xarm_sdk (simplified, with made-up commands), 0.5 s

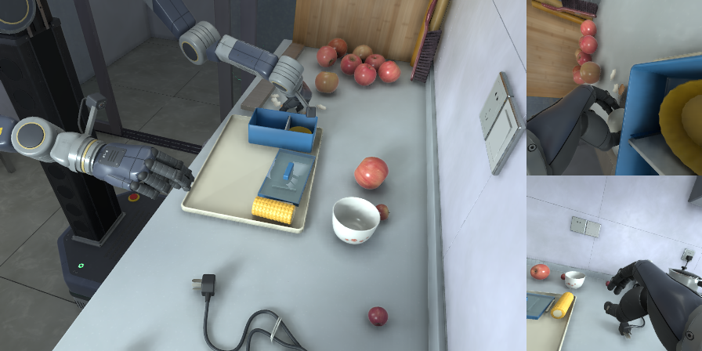R 480 -340 173, 64 30 -70, 77 -28 58, 20, tips 15 30 124, 23 64 125, 6 64 125, -10 40 66, -22 39 59. L 568 191 29, -42 28 -86, -55 -83 0, 36, tips 15 -21 124, 24 -73 125, 6 -72 125, -10 -40 60, -21 -40 54. Base. Camera 743 -773 624, -19 73 -66, 96 27 3
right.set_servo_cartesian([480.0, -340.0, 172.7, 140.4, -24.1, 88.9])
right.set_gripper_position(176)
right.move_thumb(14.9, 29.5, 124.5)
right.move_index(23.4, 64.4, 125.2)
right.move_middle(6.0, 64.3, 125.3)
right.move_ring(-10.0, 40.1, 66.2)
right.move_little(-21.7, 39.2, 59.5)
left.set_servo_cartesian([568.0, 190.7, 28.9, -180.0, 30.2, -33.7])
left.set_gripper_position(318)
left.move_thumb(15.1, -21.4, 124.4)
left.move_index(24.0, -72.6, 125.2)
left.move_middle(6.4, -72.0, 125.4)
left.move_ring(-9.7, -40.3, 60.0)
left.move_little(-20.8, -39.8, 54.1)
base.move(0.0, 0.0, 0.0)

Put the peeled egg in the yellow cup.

right.set_servo_cartesian([480.0, -340.1, 172.6, 140.4, -24.1, 88.9])
right.move_thumb(15.0, 29.7, 124.2)
right.move_index(23.4, 64.5, 125.1)
right.move_middle(6.0, 64.2, 125.5)
right.move_ring(-10.0, 40.1, 66.5)
right.move_little(-21.3, 38.8, 59.5)
left.set_servo_cartesian([575.2, 173.1, 91.2, -180.3, 25.7, -33.9])
left.set_gripper_position(190)
left.move_thumb(15.3, -30.9, 122.6)
left.move_index(23.5, -68.2, 124.5)
left.move_middle(6.1, -66.3, 123.7)
left.move_ring(-9.8, -41.2, 57.6)
left.move_little(-21.1, -40.8, 51.4)
base.move(-0.1, 0.0, 0.0)
